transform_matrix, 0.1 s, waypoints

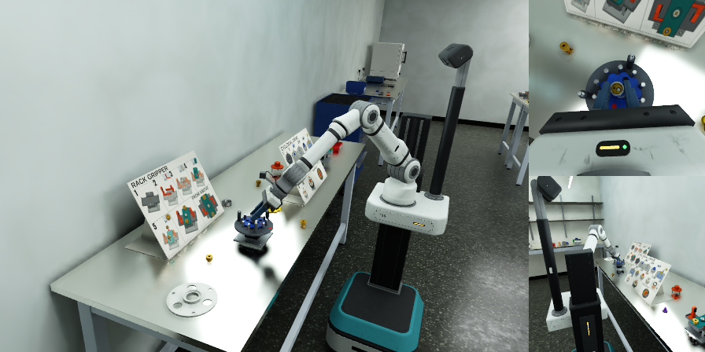R 645 -455 98, 32 -56 -76, -86 -51 1, 24. Base. Camera 1783 133 763, -84 -41 -36, -45 89 4
matrix: 0.392 -0.862 0.323 0.645 -0.656 -0.507 -0.559 -0.455 0.645 0.007 -0.764 0.098; gripper: 0.024
base: 0.000 0.000 0.000

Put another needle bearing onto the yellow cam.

matrix: 0.392 -0.861 0.323 0.645 -0.656 -0.508 -0.558 -0.455 0.645 0.007 -0.764 0.088; gripper: 0.000
